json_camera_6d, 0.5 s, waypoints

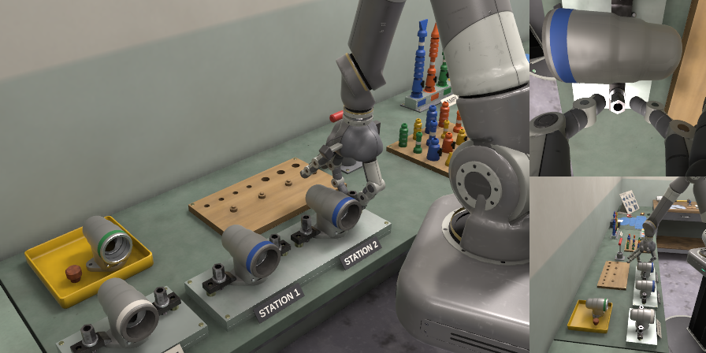R 190 35 1233, 2 85 53, -63 -40 67, 32, tips 0 -29 176, 30 119 162, 0 27 178, -30 119 162. Camera 1567, -5 -86 -50
{"arm": {"position": [0.190, 0.035, 1.233], "rotation": [-0.778, 0.350, -0.521, -0.627, -0.401, 0.668], "gripper": 0.032, "thumb": [0.000, -0.029, 0.176], "index": [0.030, 0.119, 0.162], "middle": [0.000, 0.027, 0.178], "ring": [-0.030, 0.119, 0.162]}}

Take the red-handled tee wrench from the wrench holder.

{"arm": {"position": [0.188, -0.015, 1.209], "rotation": [-0.778, 0.350, -0.521, -0.627, -0.401, 0.668], "gripper": 0.110, "thumb": [0.000, -0.070, 0.176], "index": [0.030, 0.125, 0.157], "middle": [0.000, 0.069, 0.179], "ring": [-0.030, 0.124, 0.157]}}
